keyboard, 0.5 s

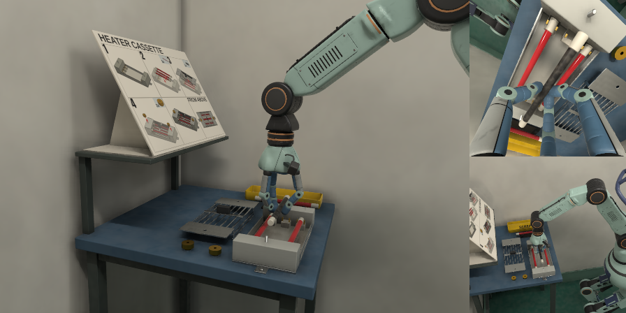R 107 264 781, 1 100 0, -95 0 32, 8, tips 0 -17 146, 7 6 143, -7 6 143. Base. Camera 345, 1 18 98, 100 -3 0

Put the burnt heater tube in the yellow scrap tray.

> d17 r17 w86 i6 q25 l4 x7 thumb 0 -4 3 index 7 3 5 middle -6 4 5
